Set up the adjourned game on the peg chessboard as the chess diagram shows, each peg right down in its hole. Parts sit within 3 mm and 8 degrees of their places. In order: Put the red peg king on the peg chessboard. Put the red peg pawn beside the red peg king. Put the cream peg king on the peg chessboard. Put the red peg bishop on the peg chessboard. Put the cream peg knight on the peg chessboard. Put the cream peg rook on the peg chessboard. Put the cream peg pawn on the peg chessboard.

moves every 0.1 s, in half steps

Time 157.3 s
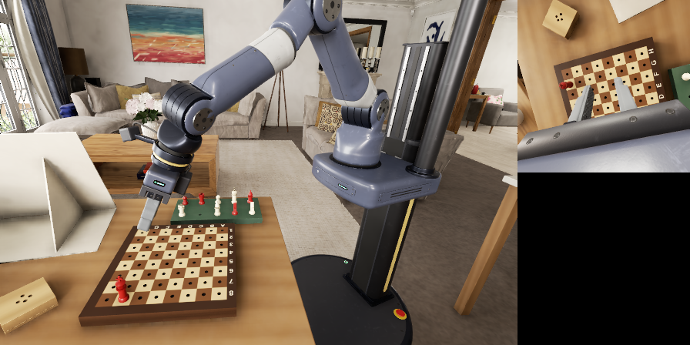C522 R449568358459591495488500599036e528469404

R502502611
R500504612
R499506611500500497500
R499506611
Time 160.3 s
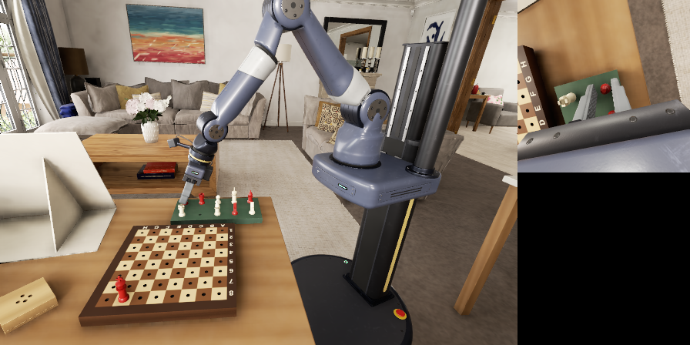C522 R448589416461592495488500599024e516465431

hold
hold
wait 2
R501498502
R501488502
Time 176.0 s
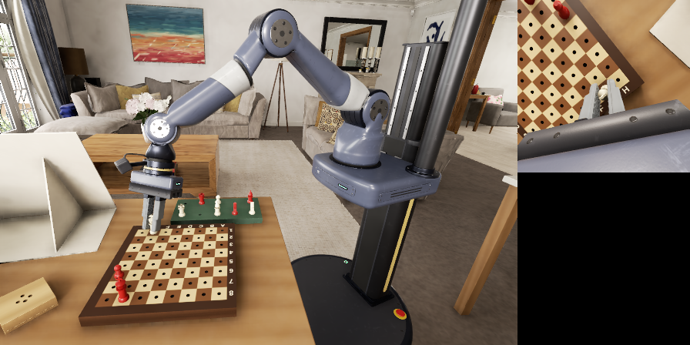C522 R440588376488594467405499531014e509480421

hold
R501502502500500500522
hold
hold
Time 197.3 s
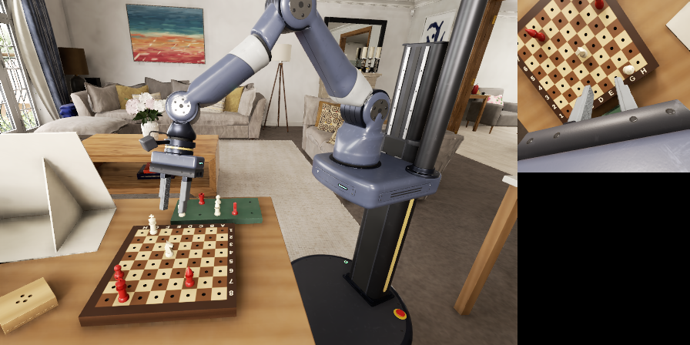C522 R453576378490594466403499524036e518466423

R493498575497534500500
R492502570500532500500
R490502564500530500500
R491506553498526501500
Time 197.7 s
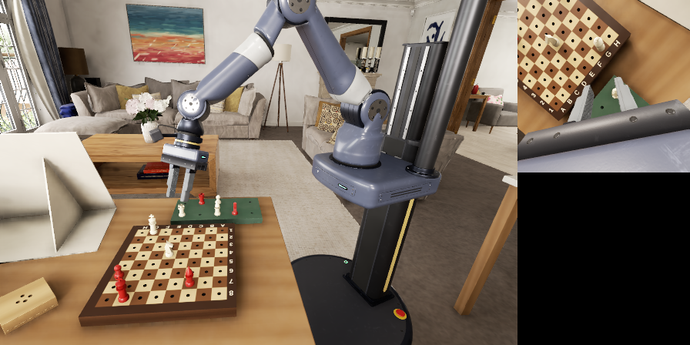C522 R451576395482593468413500549036e519462431

R494510538498520501500
R497514522500512500500
R499514511
R501508504
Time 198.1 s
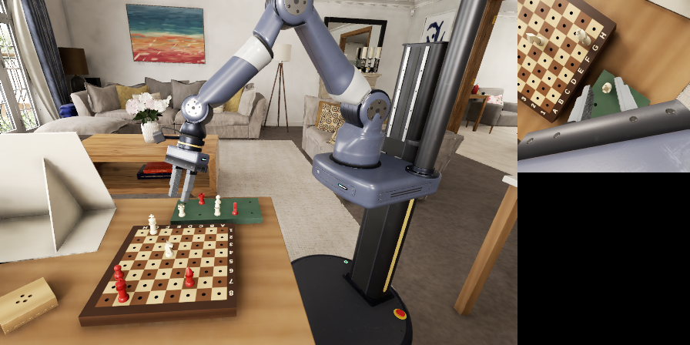C522 R450579399479593469417500556036e518462433

R501502502
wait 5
R503498500
hold
hold
hold
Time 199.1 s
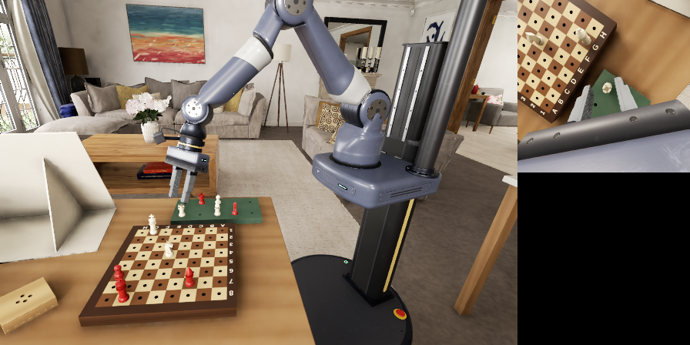C522 R450579399479593469417500555036e518463433

R502506503
R502516503501502502500
R502532503
R501538502
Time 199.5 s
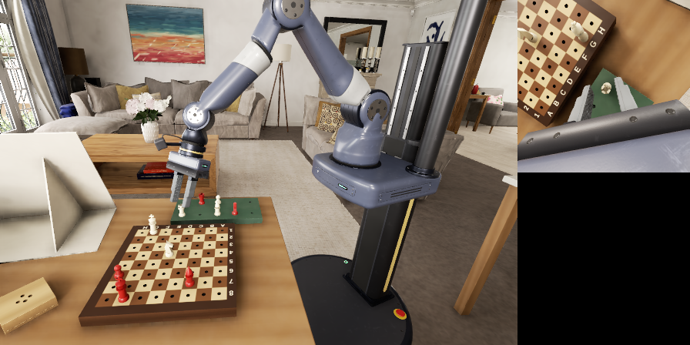C522 R451584399479593470417499556036e516464432

R500534503
R501522502498500501490
R501512502
R501506502500500500500
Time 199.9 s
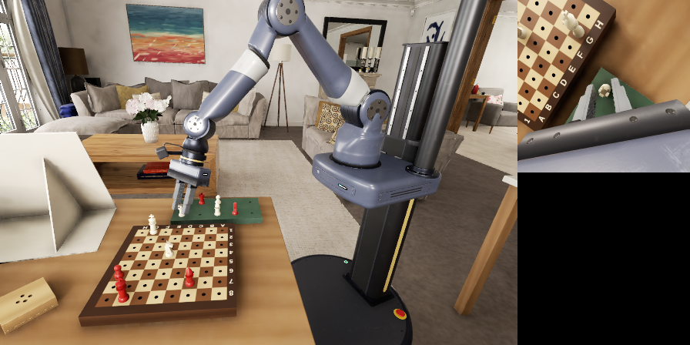C522 R451589399478593469417499556026e514468431

hold
hold
hold
R501498502500500500474
hold
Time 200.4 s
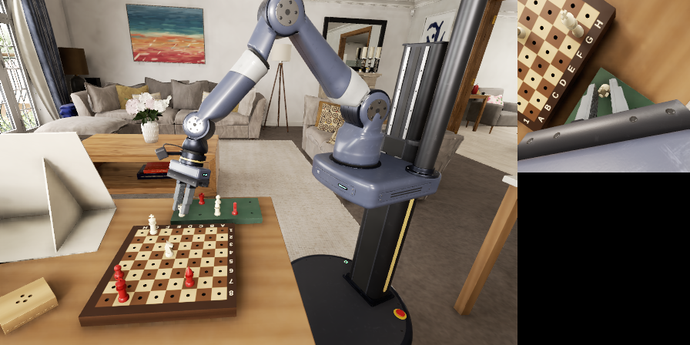C522 R451589399478593470417499556021e513468431

hold
hold
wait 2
R503494500
R503484500
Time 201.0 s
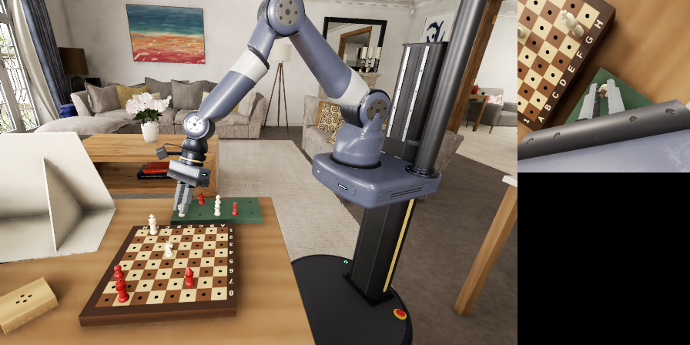C522 R451589399478593470417499556014e514468431

R501472502
R501468502
R501472502
hold
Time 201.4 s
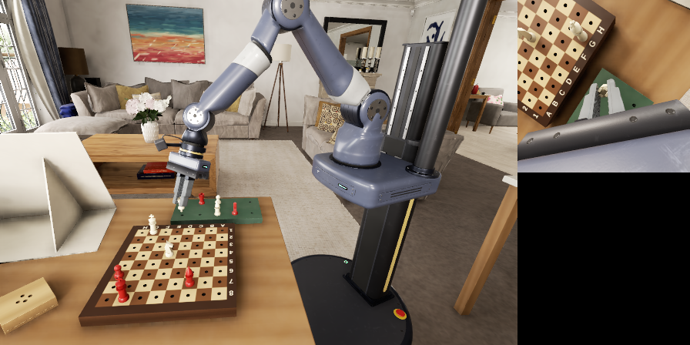C522 R451584399478593470417499556014e516464432

hold
hold
R500488500
R502480499
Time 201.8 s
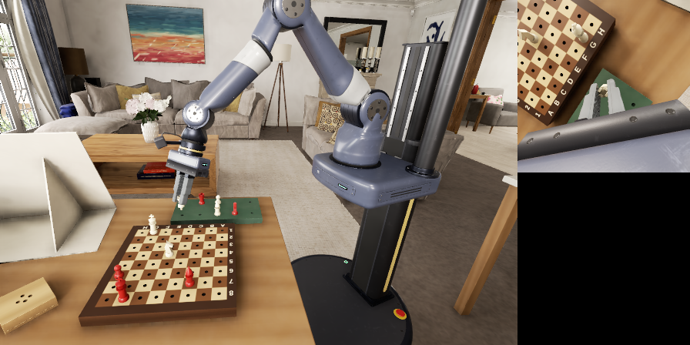C522 R450582399478593470417499556014e517464432

R507472492
R512472483
R518480468
R525494454
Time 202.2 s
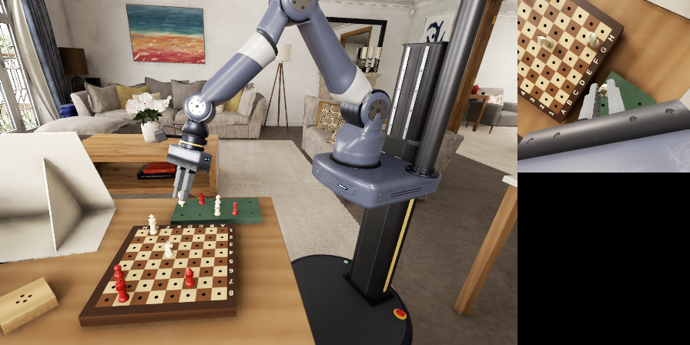C522 R453577394478593470417499556014e520461431

R532496441502502499500
R534492437
R530490445
R520496461
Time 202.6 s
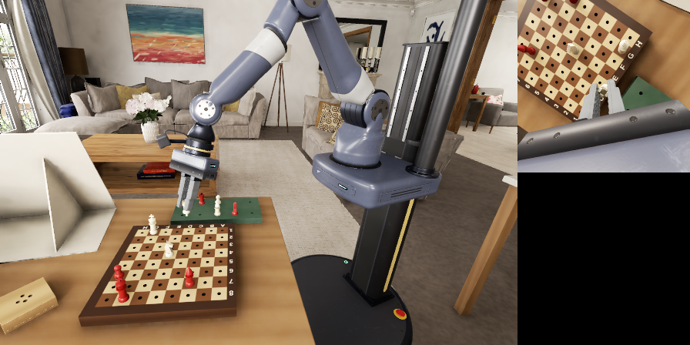C522 R459576382479593471418499557014e524460424

R513514477
R507532487
R505532496
R501522502
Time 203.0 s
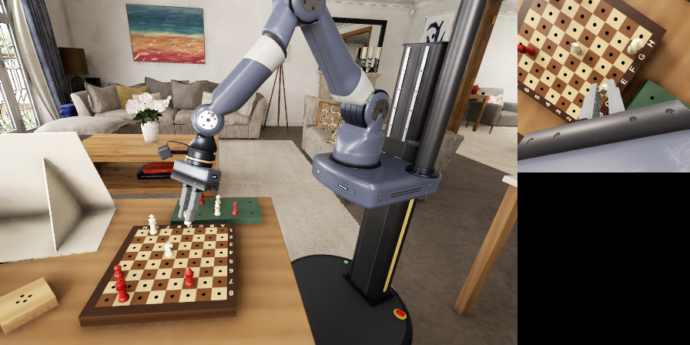C522 R461582379479593470418499557014e523462421

R502512503
hold
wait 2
R500500500
R497504500
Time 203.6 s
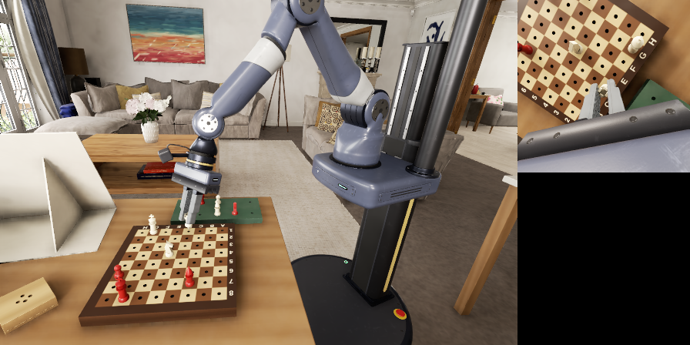C522 R461583379479593470418499557014e522464420

R498508501499500498500
R501510502
R501512502
R501512502
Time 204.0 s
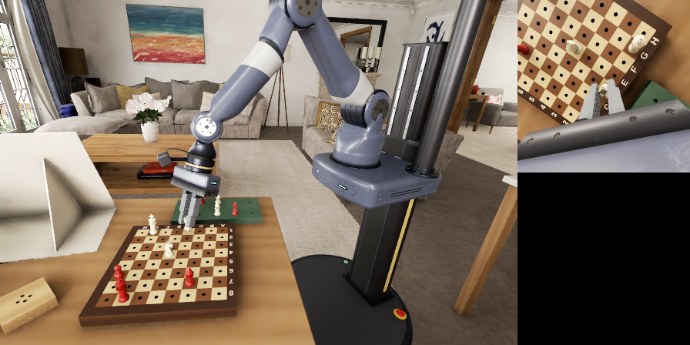C522 R460586379479593470418500557014e520465420

R501512502
R501508502
R501504502
hold
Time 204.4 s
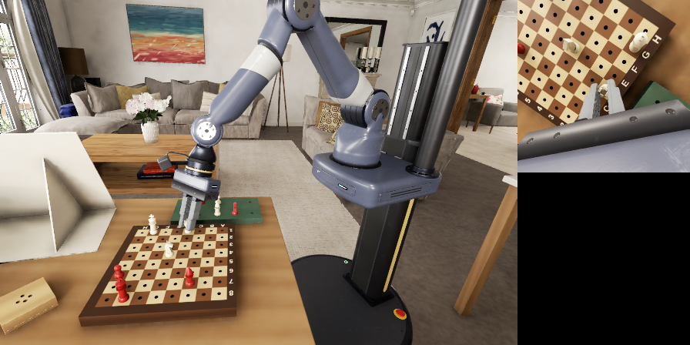C522 R460587379479593470418500557014e519466419

hold
R501502502500500500522
hold
hold
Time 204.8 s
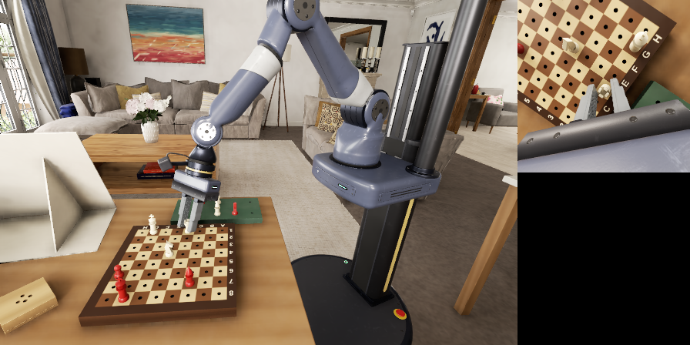C522 R460588379479593470418500557028e519467419

hold
hold
hold
R501492502
R501484502
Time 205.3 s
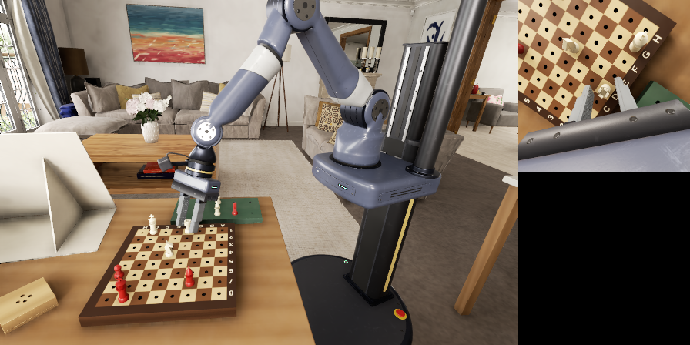C522 R460588379479593470418500557036e519466419

R504472505500502500500
R510462513
R516460530500504500500
R525462554500508500500
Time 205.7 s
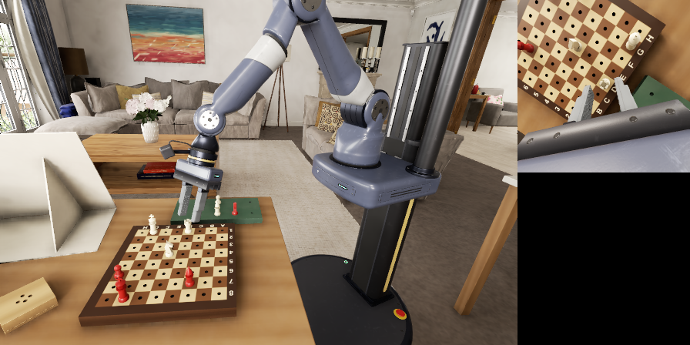C522 R462581381479593470419500558036e523461422

R532470579500510500500
R529478597501512502500
R526488607502516499500
R527498604502516499500
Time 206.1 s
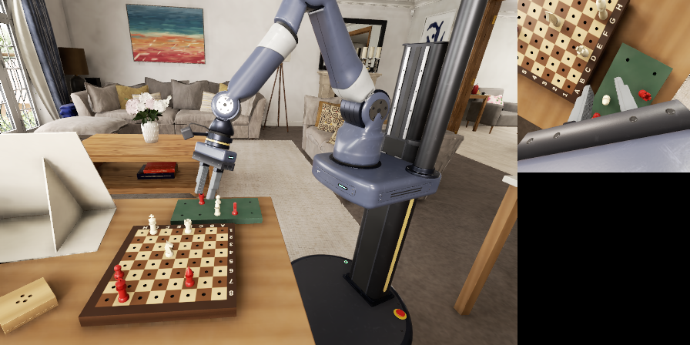C522 R468576401476593473425500566036e529452433

R525508593502512499500
R520512573500510500500
R514514550501508502500
R508518527
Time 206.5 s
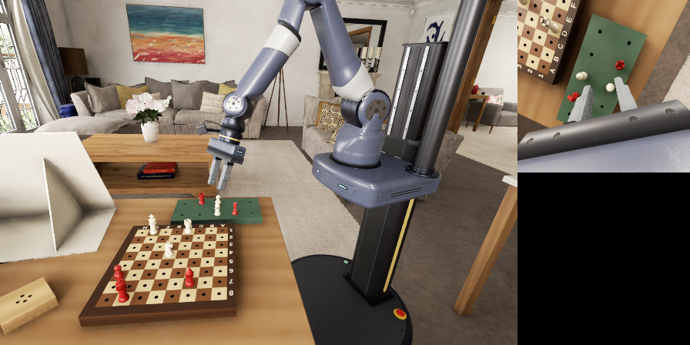C522 R473578417474593475430499571036e530450440

R503516510502502499500
hold
hold
hold
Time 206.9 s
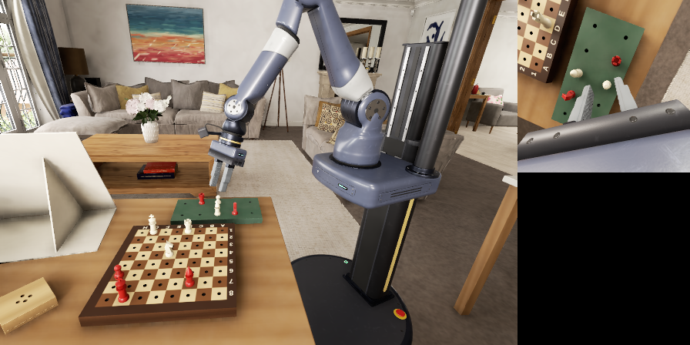C522 R473580418474594476431499572036e528451440

R500506500
R498516501
R498528501
R500534503500498500500
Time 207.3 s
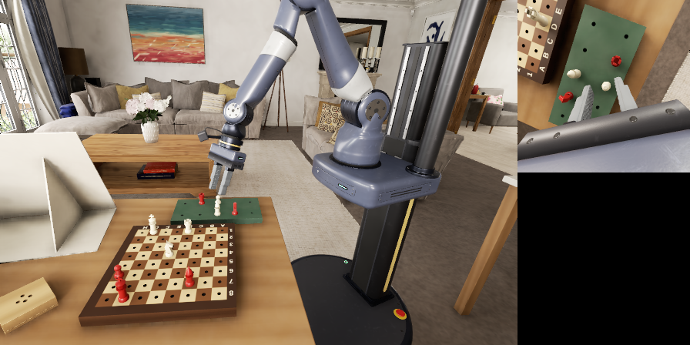C522 R473584418474594476431499572036e526454440

R501532502
R501522502500500500490
R500512500
hold
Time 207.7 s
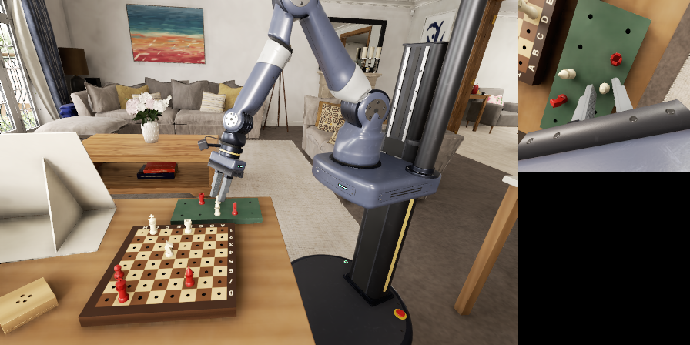C522 R472589418474594476430499572026e522457439

R503502500
R503500500500500500474
hold
hold
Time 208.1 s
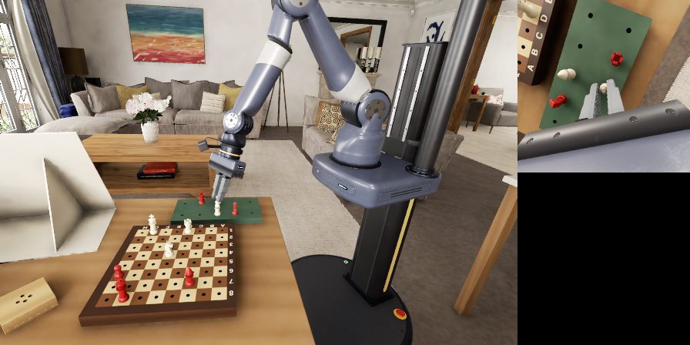C522 R473590418475594476430499572012e522457439

hold
R501496502
R501488502
R501478502
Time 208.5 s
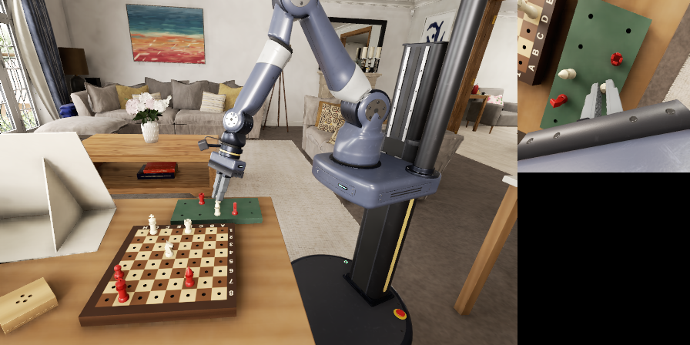C522 R473589418474594476430499572010e522457439

R501470502
R501470502
R501480502
R500492500
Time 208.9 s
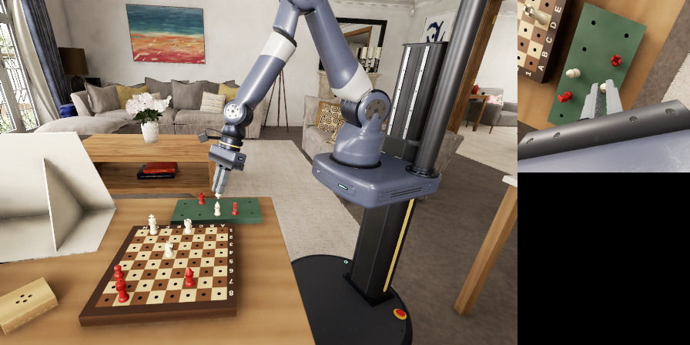C522 R473583418474594476430499572010e526453440

R500498500
hold
hold
R502490499
R503480498
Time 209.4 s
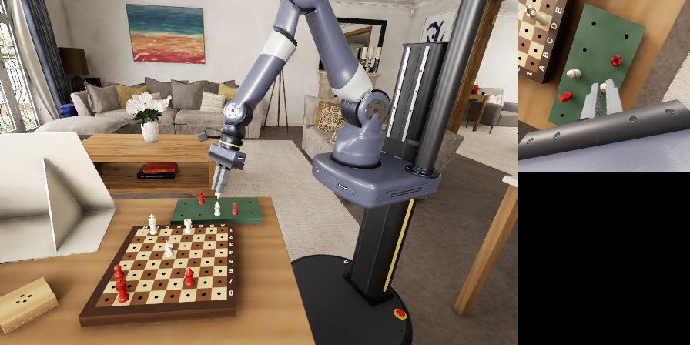C522 R473582418474594476430499572010e527453440

R509472485
R515466468500502500500
R518466442
R515470422500504500500
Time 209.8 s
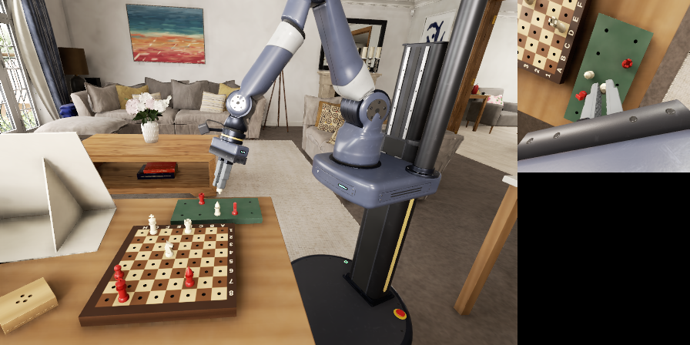C522 R475576411474594476431499572010e533449437

R508484407
R503494398499502498500
R499506396499502498500
R498512394500504500500
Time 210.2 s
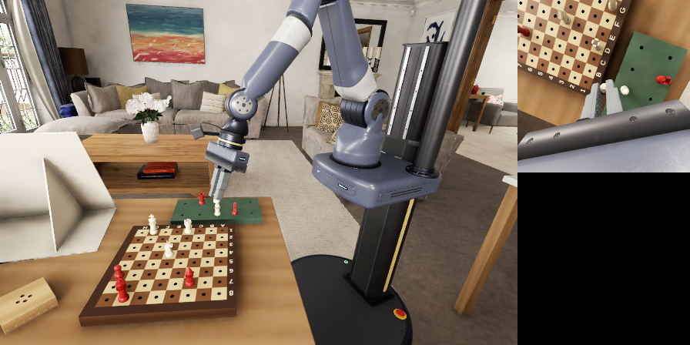C522 R476574389474594477432500574010e535451426

R499512396498504501500
R503510401498504501500
R504508412
R504508428497502500500
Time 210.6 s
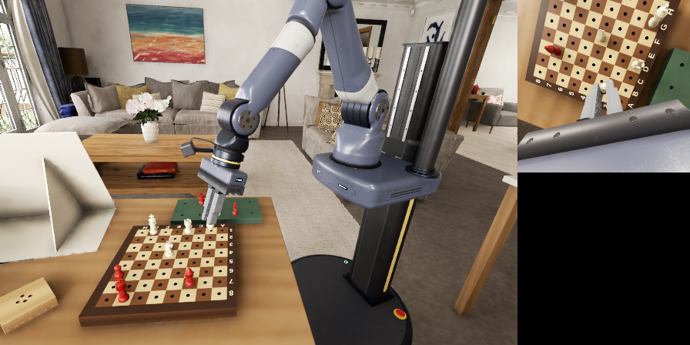C522 R476577368473594478434499576010e534456413

R503514452497502500500
R503524475500502500500
R501524489
R500518497
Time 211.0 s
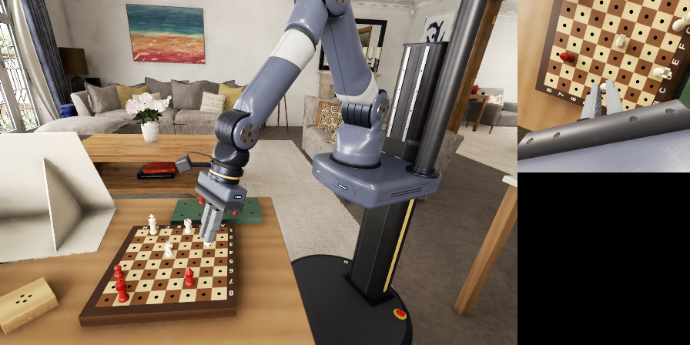C522 R476582360473594478435500576010e533461408

R500510503
hold
hold
hold
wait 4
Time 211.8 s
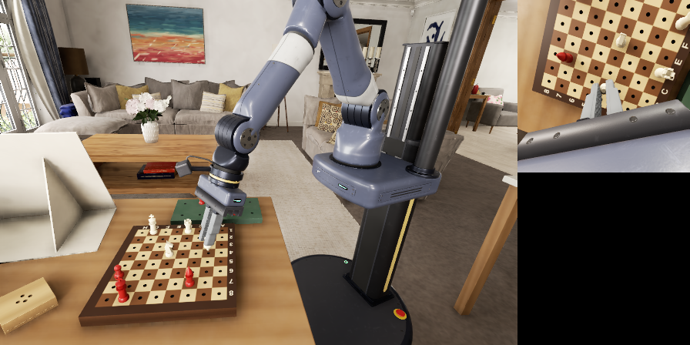C522 R476583360473594478435500576010e532462407

R502500503498500501500
R502504503
R501508502
R501510502
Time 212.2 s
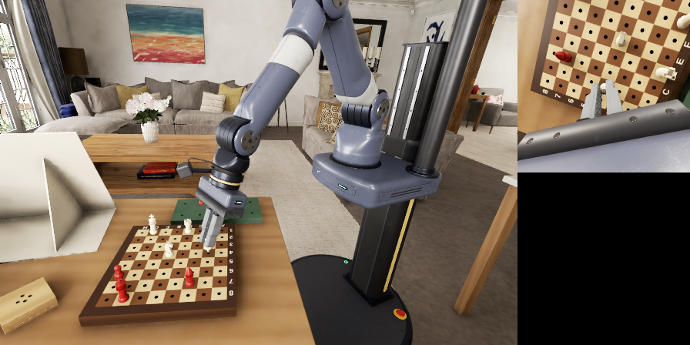C522 R476584360473593477435500576010e532462407

R501512502
R501512502
R501512502
R501510502
